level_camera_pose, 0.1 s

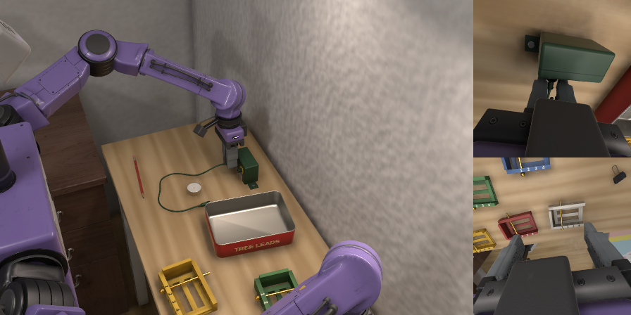R 160 799 426, 0 100 0, 39 0 -92, 94. L 2 1022 1118, 4 99 -10, 37 -11 -92, 18. Camera 1069, 1 67 74, 100 -2 0
R540700357500600500539500408094 L500756529504599490537489408018

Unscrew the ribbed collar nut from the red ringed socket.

L501755528500600500538500407018
